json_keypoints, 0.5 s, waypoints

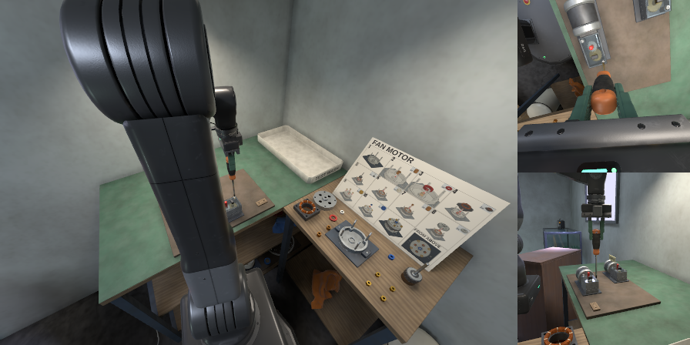R 447 -121 1104, 0 0 -100, 100 1 0, 31. Camera -90 -30 1528, 71 -26 -66, -35 -94 0
{"arm": {"points": [446.7, -120.8, 1223.6, 421.4, -121.1, 1103.5, 472.4, -120.6, 1103.6]}}

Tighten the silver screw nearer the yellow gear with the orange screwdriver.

{"arm": {"points": [447.3, -118.6, 1222.5, 443.1, -127.8, 1102.5, 451.0, -109.3, 1102.5]}}
